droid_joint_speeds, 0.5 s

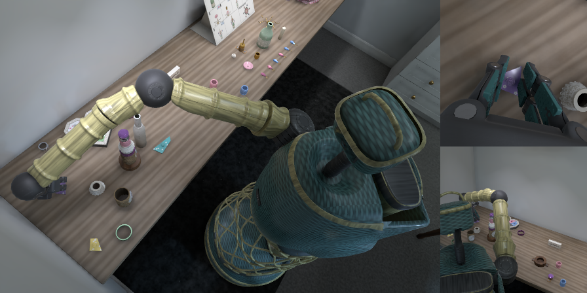R joints 110 8 41 63 115 77 -48, 937 -124 37, -1 -38 -93, -100 2 1, 27. Torso joints 531. Base. Camera 538 294 1154, -19 -45 -87, -98 8 17

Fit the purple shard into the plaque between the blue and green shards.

[0.01, 0.00, 0.00, 0.01, 0.00, 0.01, 0.00, 0.93, 0.000, 0.000, 0.000, 0.000]
